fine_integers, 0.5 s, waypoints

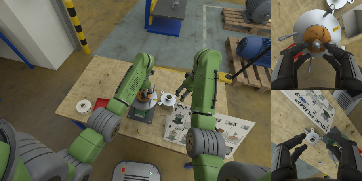R 501 -230 1065, 0 0 -100, -56 83 0, 54, tips 18 -35 147, 18 35 147, -18 35 146, -18 -35 147. L 528 11 1006, 0 0 -100, -65 -76 0, 35, tips 18 26 147, 18 -25 146, -18 -25 146, -18 26 146. Base. Head 6 56. Camera 105 6 1658, 56 5 -83, 10 -100 0
50089,-23033,106529,9227,-30009,-60,5394,1838,-3522,14655,1842,3472,14696,-1842,3533,14636,-1842,-3545,14670,52768,1130,100625,29486,-10820,1,3534,1788,2585,14676,1842,-2549,14626,-1842,-2546,14626,-1842,2578,14635,0,0,0,967,9748

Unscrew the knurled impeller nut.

50070,-23025,106539,9227,-30008,-57,5425,1881,-3523,14617,1842,3467,14702,-1842,3524,14640,-1842,-3621,14671,52786,1020,100669,29559,-10627,-27,785,1860,1257,14337,1842,-1000,14233,-1842,-988,14231,-1842,1012,14241,3,19,0,963,9748
